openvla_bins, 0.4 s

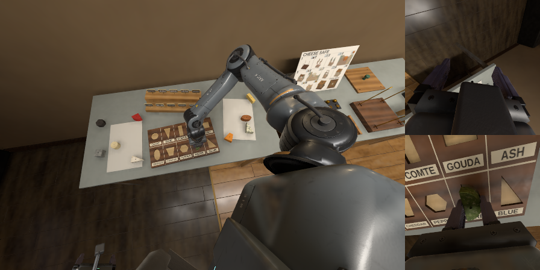R -29 57 851, 0 37 93, 97 -22 9, 34. L -402 475 513, -51 22 83, -82 -40 -40, 94. Base. Head -60 69. Camera 866, 0 -36 -93

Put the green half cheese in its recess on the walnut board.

128 133 139 130 130 128 82 128 128 128 128 128 128 255 128 128 128 128 128
